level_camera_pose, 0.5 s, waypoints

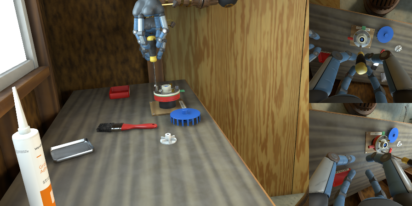R -25 241 1415, 3 90 -42, -65 -31 -69, 53, tips 0 -36 178, 37 0 179, 0 36 179, -36 0 179. L -25 158 1203, 0 100 0, 86 0 -52, 42, tips 0 31 179, 31 0 179, 0 -30 179, -31 0 179. Base. Camera 1383, -3 32 95, 100 9 0
R494560604503590458435469431053t500500500i500500500m500500500r500500500 L494539551500600500586500448042t500500500i500500500m500500500r500500500 B500500500

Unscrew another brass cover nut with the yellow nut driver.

R494560604503591458435469431053 L494539551500600500509500400041
